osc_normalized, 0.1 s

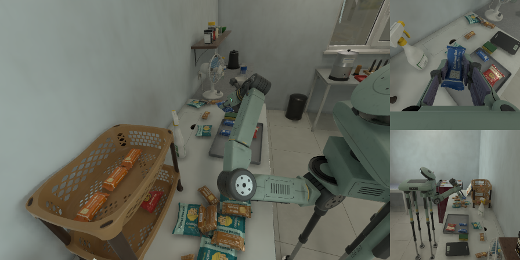R 618 -286 1215, 53 -56 -64, -70 -71 3, 31. Base. Camera 529 524 1627, 25 -79 -56, -96 -26 -7

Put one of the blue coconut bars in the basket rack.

[-0.004, -0.003, 0.078, -0.006, -0.009, -0.107, 0.49, 0.000, 0.000, 0.000]
